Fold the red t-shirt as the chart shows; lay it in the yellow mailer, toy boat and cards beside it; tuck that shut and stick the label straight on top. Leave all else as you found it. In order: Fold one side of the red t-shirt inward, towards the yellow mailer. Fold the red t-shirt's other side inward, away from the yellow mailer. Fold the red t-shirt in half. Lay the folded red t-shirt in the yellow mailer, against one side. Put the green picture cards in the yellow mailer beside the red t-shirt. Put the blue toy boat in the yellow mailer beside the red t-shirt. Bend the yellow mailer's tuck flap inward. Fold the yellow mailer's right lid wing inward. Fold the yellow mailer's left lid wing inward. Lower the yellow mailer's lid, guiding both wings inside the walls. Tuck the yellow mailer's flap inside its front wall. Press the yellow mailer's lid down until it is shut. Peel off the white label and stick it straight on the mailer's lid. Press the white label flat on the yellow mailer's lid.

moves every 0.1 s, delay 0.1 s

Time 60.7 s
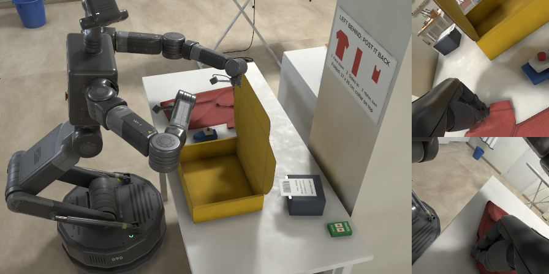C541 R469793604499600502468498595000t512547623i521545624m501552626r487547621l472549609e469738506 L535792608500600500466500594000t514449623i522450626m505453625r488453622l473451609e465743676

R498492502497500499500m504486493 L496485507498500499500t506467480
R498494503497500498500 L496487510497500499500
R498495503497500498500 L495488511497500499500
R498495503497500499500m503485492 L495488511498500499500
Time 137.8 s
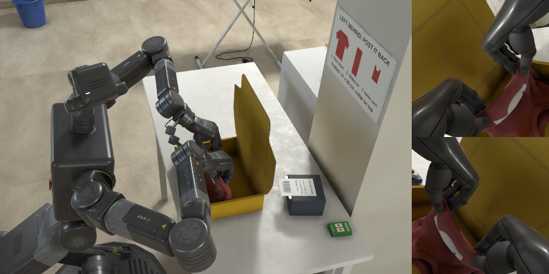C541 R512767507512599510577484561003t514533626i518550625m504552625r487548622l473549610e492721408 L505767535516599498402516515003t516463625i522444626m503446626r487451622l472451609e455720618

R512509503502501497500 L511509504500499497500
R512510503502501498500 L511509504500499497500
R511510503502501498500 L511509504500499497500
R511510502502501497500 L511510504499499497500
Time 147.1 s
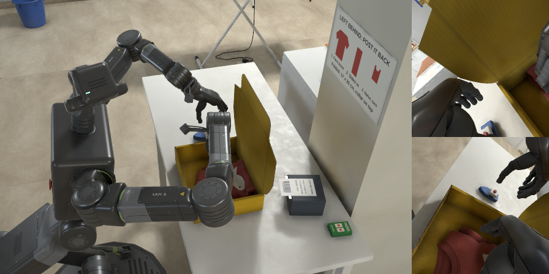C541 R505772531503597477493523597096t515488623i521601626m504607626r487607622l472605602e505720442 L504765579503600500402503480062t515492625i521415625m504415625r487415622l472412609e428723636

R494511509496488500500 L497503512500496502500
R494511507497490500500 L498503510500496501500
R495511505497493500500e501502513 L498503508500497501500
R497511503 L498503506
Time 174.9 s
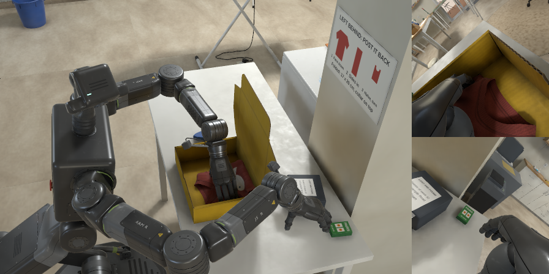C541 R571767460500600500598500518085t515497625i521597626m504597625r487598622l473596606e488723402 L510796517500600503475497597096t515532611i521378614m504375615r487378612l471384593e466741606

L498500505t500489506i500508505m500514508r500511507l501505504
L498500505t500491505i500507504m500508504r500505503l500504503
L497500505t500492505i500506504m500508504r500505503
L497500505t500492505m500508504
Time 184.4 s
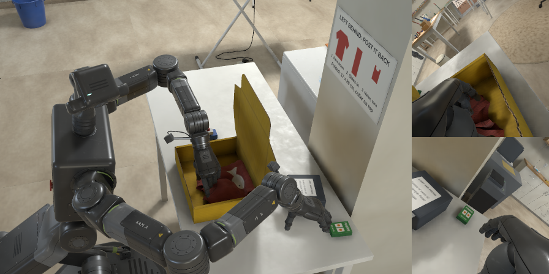C541 R571767460500600500598500518085t515497625i521597626m504597625r487598622l473596606e488723402 L498788516500600500465500594045t516494625i515412625m506456574r490460566l478461560e463735611

L499508501
L499508501
hold
hold
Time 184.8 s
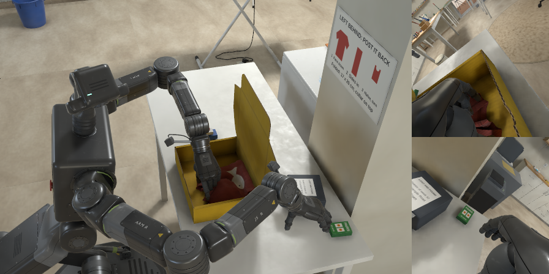C541 R571767460500600500598500518085t515497625i521597626m504597625r487598622l473596606e488723402 L498792516500600500465500594045t516494625i515412625m506456574r490460566l478461560e463737611

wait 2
L499499501
L499500501
hold
L499501500
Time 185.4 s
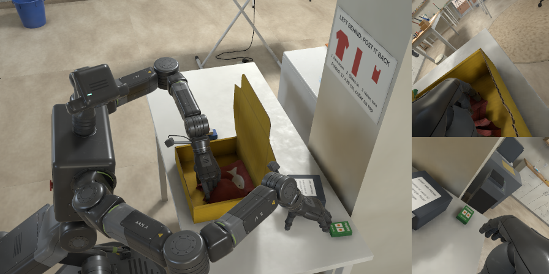C541 R571767460500600500598500518085t515497625i521597626m504597625r487598622l473596606e488723402 L498792516500600500465500594045t516494625i515412625m506456574r490460566l478461560e463737611

hold
hold
L499500501
hold
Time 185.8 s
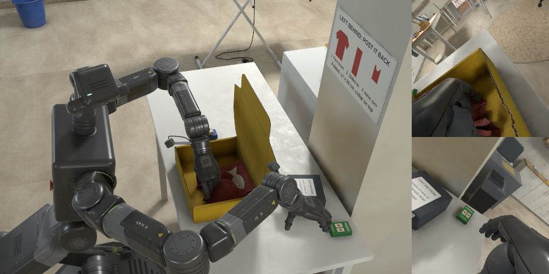C541 R571767460500600500598500518085t515497625i521597626m504597625r487598622l473596606e488723402 L498793516500600500465500594045t516494625i515412625m506456574r490460566l478461560e463738611

hold
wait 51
L499500500
L499502500501500500500
L498503500
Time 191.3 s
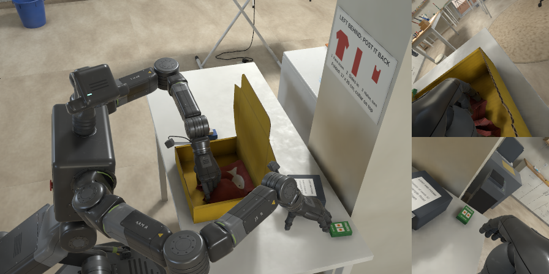C541 R571767460500600500598500518085t515497625i521597626m504597625r487598622l473596606e488723402 L498793516500600500465500594045t516494625i515412625m506456574r490460566l478461560e463738611

L498502501501500500500
L498502501
hold
L499501501
hold
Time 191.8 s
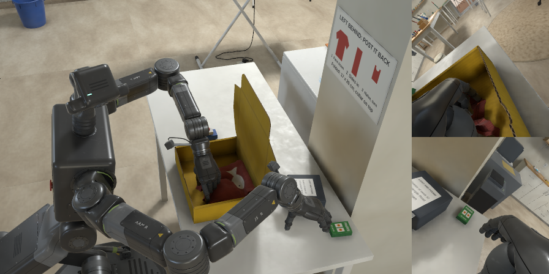C541 R571767460500600500598500518085t515497625i521597626m504597625r487598622l473596606e488723402 L498794516500600501465499594045t515494625i515412625m506456574r490460566l478461560e463738611

hold
Li500501500
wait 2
Lt499505499i500497500
Lt499512499i500490500
Lt499518498i500485499
L499500500t500515499i501480496
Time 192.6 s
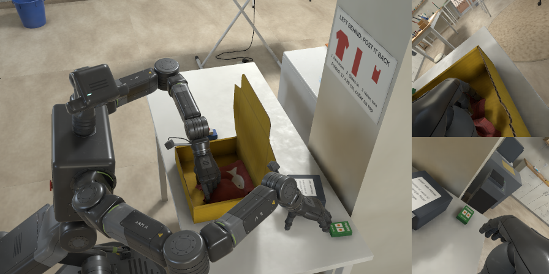C541 R571767460500600500598500518085t515497625i521597626m504597625r487598622l473596606e488723402 L498794516500600501465499594060t515505624i515403625m506456574r490460566l478461560e463738611

L499500500i501485495
Lt501502500
Li500500501
L499500501i500504502
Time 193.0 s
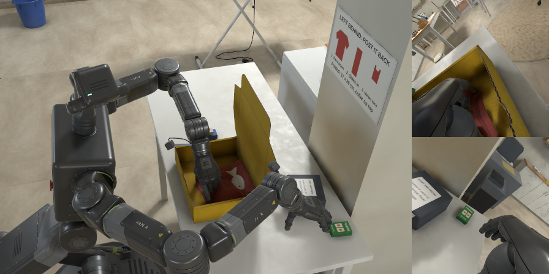C541 R571767460500600500598500518085t515497625i521597626m504597625r487598622l473596606e488723402 L498794516500600501465499594075t515512623i516389621m506456574r490460566l478461560e463738611

Li500505503
L499501501
Li500503501
hold
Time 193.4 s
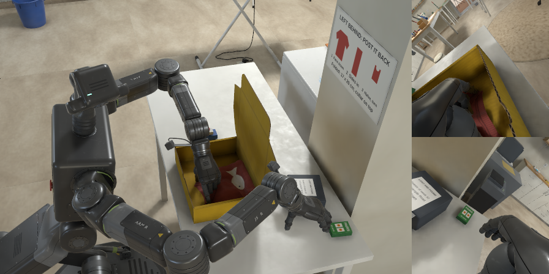C541 R571767459500600500598500518085t515497625i521597626m504597625r487598622l473596606e488723402 L498795516500600501465499594073t515513623i516393623m506456574r490460566l478461560e463739611

hold
L499501501i500503501
hold
Li499504501
L498500501
Lt499499500i499504501
L499500501i500504501
Li501505501
Lt500499500i501506502
Li501507502
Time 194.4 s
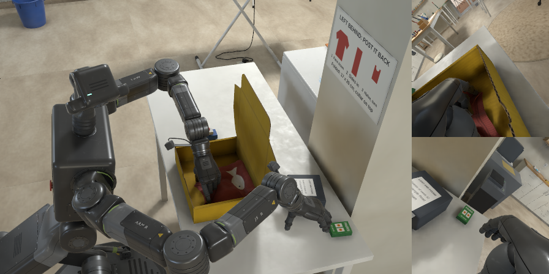C541 R571767460500600500598500518085t515497625i521597626m504597625r487598622l473596606e488723402 L498795516500600501465499594070t515512623i515396624m506456574r490460566l478461560e463739611

Li501508503
Lt501500501i501509503
Lt500501500i500510502
L498500501i500510502
hold
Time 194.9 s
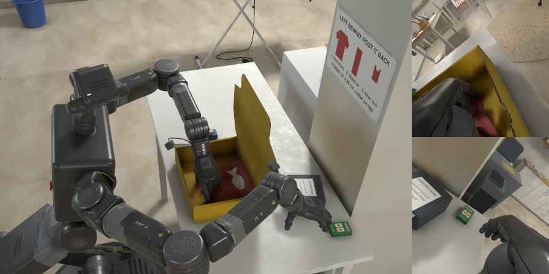C541 R571767459500600500598500518085t515497625i521597626m504597625r487598622l473596606e488723402 L498794516500600500465500594068t515512623i515402625m506456574r490460566l478461560e463739611

hold
Li501506501
hold
hold
L499500501
Li501504501
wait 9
L498500501i500503501
hold
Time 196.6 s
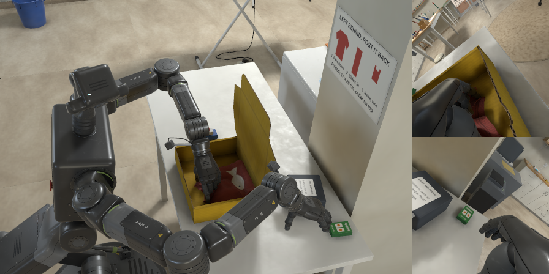C541 R571767460500600500598500518085t515497625i521597626m504597625r487598622l473596606e488723402 L498794516500600501465499594067t515513623i516405626m506456574r490460566l478461560e463738611

hold
Li501502500
Li501501500
hold
L499500501i501500500
hold
hold
L499501501
hold
Li500501500
hold
L499500500
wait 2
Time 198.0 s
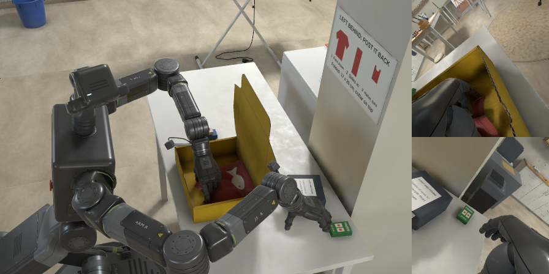C541 R571767460500600500598500518085t515497625i521597626m504597625r487598622l473596606e488723402 L498794516500600501465499594067t515513623i516404626m506456574r490460566l478461560e463739611

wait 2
L499501501i499502500
Li499502501
L499500501
Li500503501
Li500502500
hold
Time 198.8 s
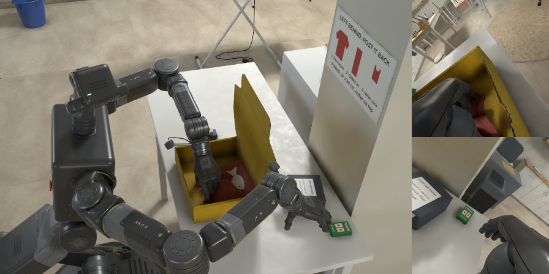C541 R571767460500600500598500518085t515497625i521597626m504597625r487598622l473596606e488723402 L498794516500600501465499594067t515513623i515405626m506456574r490460566l478461560e463739611

Li500501500
hold
Li500501500
Li500501500
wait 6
Li499502500
Li499502501
hold
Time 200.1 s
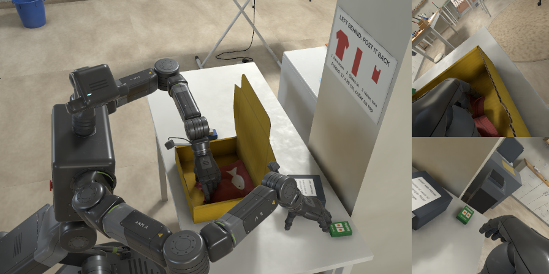C541 R571767460500600500598500518085t515497625i521597626m504597625r487598622l473596606e488723402 L498794516500600501465499594067t515513623i515404626m506456574r490460566l478461560e463739611

Li500503501
Li500502500
Li500501500
Li501500500
